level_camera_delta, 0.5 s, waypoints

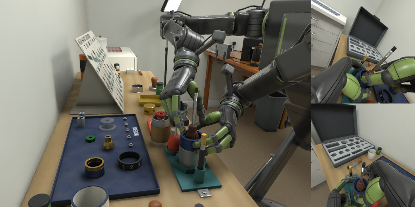R 91 235 505, 34 87 -36, -73 0 -69, 37, tips 15 11 124, 15 82 125, 6 44 75, -10 40 66, -21 39 60. L 97 275 501, -89 37 -27, -29 -1 96, 47, tips 15 -16 124, 24 -78 125, 7 -79 126, -10 -43 56, -22 -42 50. Base. Camera 350, 1 35 94, 100 -3 0

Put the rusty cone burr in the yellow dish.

R500502500499501501484t500512500i500488500m500500500r500500500l500500500 L500500500500500499486t501469492i498517497m499516496r500501500l500500500 B500500500
